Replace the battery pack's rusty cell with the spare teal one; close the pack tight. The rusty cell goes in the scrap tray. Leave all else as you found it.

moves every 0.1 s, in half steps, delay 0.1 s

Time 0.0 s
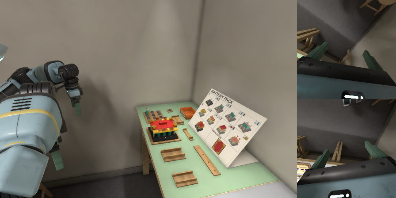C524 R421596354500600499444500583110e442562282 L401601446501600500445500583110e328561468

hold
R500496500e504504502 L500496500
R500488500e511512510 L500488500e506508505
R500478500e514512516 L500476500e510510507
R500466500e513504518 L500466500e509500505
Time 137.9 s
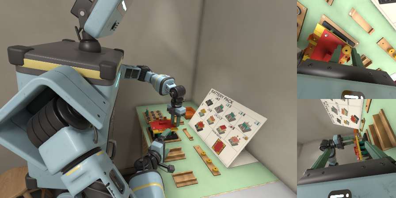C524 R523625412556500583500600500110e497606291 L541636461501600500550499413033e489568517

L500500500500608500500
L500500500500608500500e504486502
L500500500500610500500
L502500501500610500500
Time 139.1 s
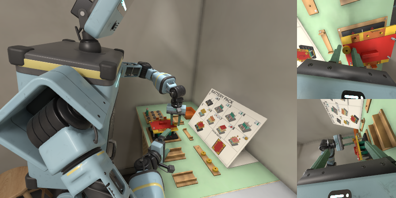C524 R523625412556500583500600500110e497606291 L541636461501600500407501536033e491562517

L500500500500608500500
L500500500502608501500
L500500500502608501500
L500500500500610500500
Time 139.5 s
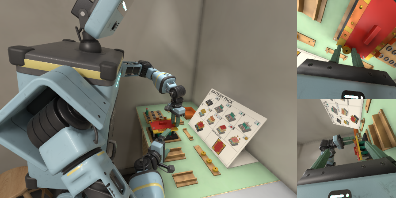C524 R523625412556500583500600500110e497606291 L542636461501600500462500593033e492560517

L500500500500610500500e503488499
L500500500500602500500
L500500500500568500500
L499502502502532501483
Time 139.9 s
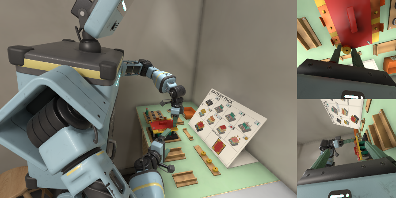C524 R523625412556500583500600500110e497606291 L542636461502600500540500591033e492558517

L500500500500508500500
L500498500500488500500
L500498500500448500500
L500498500500410500500
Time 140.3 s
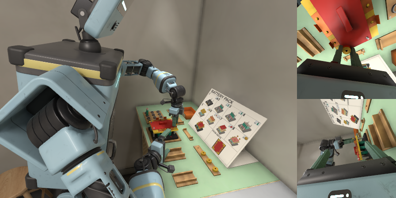C524 R523625412556500583500600500110e497606291 L541636461501600500550499587025e492558517

L500498500500394500500
L500498500500392500500e499502502
L500498500498390499500
L500498500498390499500
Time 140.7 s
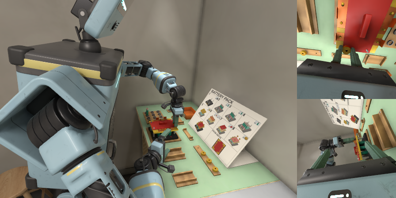C524 R523625412556500583500600500110e497606291 L541636461501600500479500598025e492560517

L500498500500392500500
L500498500500392500500
L500498500498390499500e497504501
L500498500498390499500
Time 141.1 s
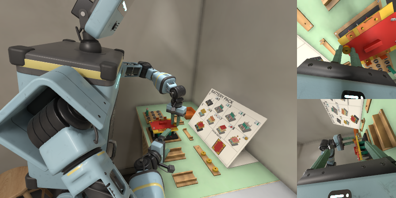C524 R523625412556500583500600500110e497606291 L541636461501600500414500551025e491562517

L500498500500392500500
L500500500500390500500
L500498500500390500500
L500498500500392500500e497504501
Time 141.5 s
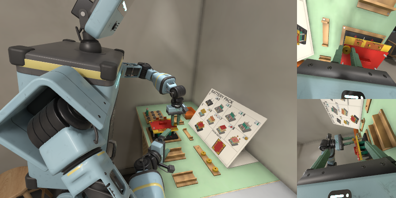C524 R523625412556500583500600500110e497606291 L541636461500600500404500471025e491564517

L500500500500392500500
L500500500500390500500
L500500500500390500500
L500500500500392500500
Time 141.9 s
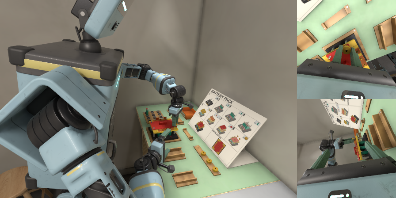C524 R523625412556500583500600500110e497606291 L541636461500600500456500410025e490565517

L500500500500392500500e498504499
L500500500500390500500
L500500500500390500500
L500500500500390500500
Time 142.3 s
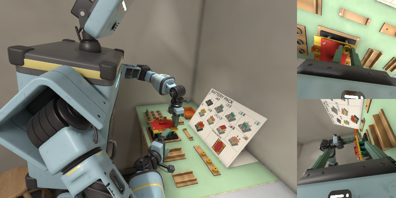C524 R523625412556500583500600500110e497606291 L541636461501600499535499406025e489567517

L500500500500390500500
L500500500500392500500e498506499
L500500500500392500500
L500500500500398500500
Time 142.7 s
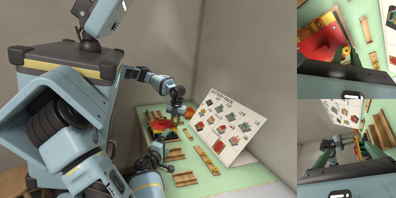C524 R523625412556500583500600500110e497606291 L541636461501600499593499462025e488569517

L500500500500436500500
L500500500500478500500
hold
hold
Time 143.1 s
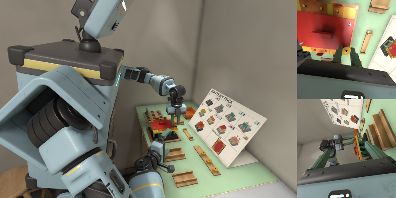C524 R523625412556500583500600500110e497606291 L541636461501600500599499510025e488571517

L500500500500546500510
L500500500500590500507
L500500500500606500500e505484503
L500498500500608500500
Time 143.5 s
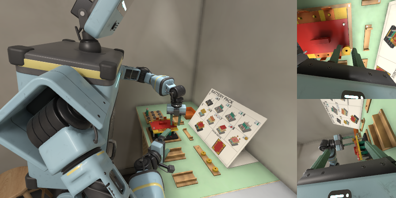C524 R523625412556500583500600500110e497606291 L541636461501600500597499477032e488570517

L500498500500610500500
L500500500500610500500
L500500500500608500500
L500500500500608500500
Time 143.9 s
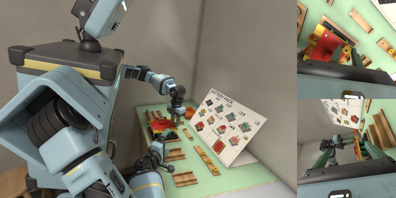C524 R523625412556500583500600500110e497606291 L541636461501600500550499413032e489568517

L500500500500610500500e504486500
L500500500500608500500
L500500500500608500500
L500500500500608500500
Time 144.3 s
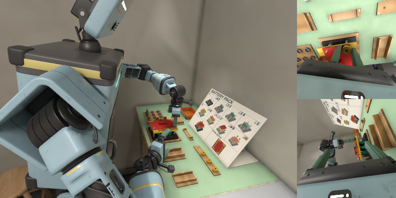C524 R523625412556500583500600500110e497606291 L541635461501600500471500404032e490565517

L500498500500608500500
L500500500500608500500e504486500
L500500500500610500500
L500500500500610500500
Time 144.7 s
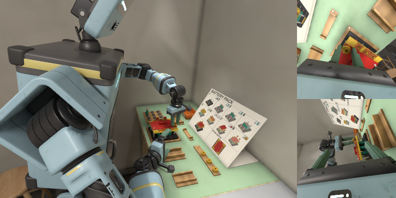C524 R523625412556500583500600500110e497606291 L541636461501600500410501456032e490564517

L500500500500608500500
L500500500500608500500
L500500500500608500500e504488500
L500500500500608500500
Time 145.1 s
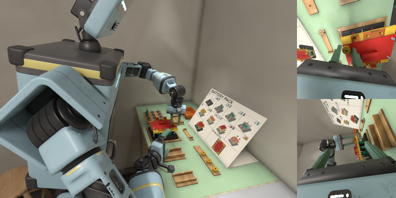C524 R523625412556500583500600500110e497606291 L541635461501600500407501536032e491562517

L502498501500610500500
L500500500502610501500
L500500500502608501500
L500500500500608500500e505488498
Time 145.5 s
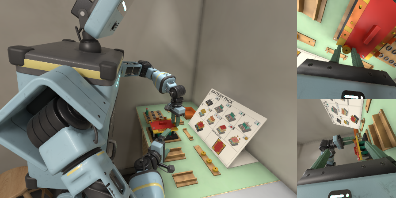C524 R523625412556500583500600500110e497606291 L541635461501600500462500593032e492560517

L500500500500608500500
L500500500500602500500
L500500500500570500500
L502500501500532500483
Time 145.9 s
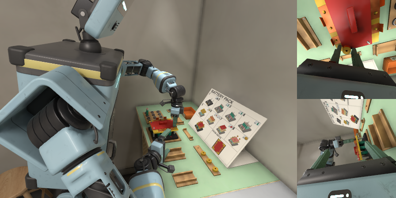C524 R523625412556500583500600500110e497606291 L541635461501600500540500592032e492558517

L500500500500506500500
L500500500500488500500
L500500500500450500500
L500500500500412500500
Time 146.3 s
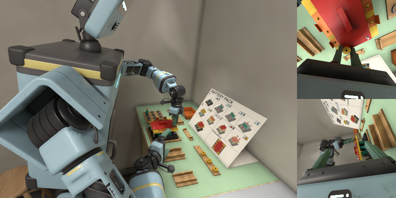C524 R523625412556500583500600500110e497606291 L542635461501600500550500587025e492558517

L500500500500394500500e500504500
L500500500500390500500
L500500500500390500500
L500500500500390500500
